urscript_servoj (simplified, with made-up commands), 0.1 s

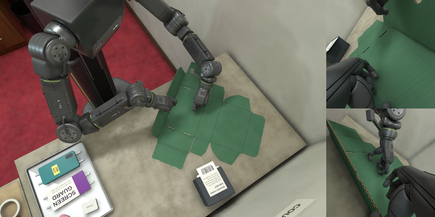R joints 17 34 -40 126 24 -69 21, 439 -74 60, 12 8 -99, 82 55 14, 31, tips 11 9 91, 13 69 91, 6 36 62, -9 33 55, -18 33 50. L joints 45 18 -49 71 70 -68 -50, 550 36 1, 0 0 -100, -17 99 0, 31, tips 13 -9 91, 13 -69 91, 5 -37 63, -8 -34 55, -18 -33 50. Torso joints 722. Base. Camera 597 -437 950, -17 36 -92, 88 48 3
right: servoj([0.2947, 0.6017, -0.6993, 2.2054, 0.4182, -1.2066, 0.3692])
right: rq_move(156)
right: set_thumb([0.011, 0.009, 0.091])
right: set_index([0.013, 0.069, 0.091])
right: set_middle([0.006, 0.036, 0.062])
right: set_ring([-0.009, 0.033, 0.055])
right: set_little([-0.018, 0.033, 0.050])
left: servoj([0.7796, 0.3170, -0.8493, 1.2337, 1.2226, -1.1834, -0.8792])
left: rq_move(156)
left: set_thumb([0.013, -0.009, 0.091])
left: set_index([0.013, -0.069, 0.091])
left: set_middle([0.005, -0.037, 0.063])
left: set_ring([-0.008, -0.034, 0.055])
left: set_little([-0.018, -0.033, 0.050])
set_torso([0.722])
set_base([0.000, 0.000, 0.0000])

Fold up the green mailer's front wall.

right: servoj([0.2975, 0.5997, -0.7003, 2.2027, 0.4215, -1.2087, 0.3682])
right: rq_move(158)
right: set_thumb([0.012, 0.008, 0.090])
right: set_middle([0.005, 0.037, 0.063])
right: set_ring([-0.009, 0.033, 0.056])
left: servoj([0.7696, 0.3173, -0.8489, 1.2265, 1.2244, -1.1749, -0.8867])
left: rq_move(150)
left: set_thumb([0.016, -0.007, 0.091])
left: set_index([0.012, -0.070, 0.092])
set_base([0.000, 0.000, -0.0001])
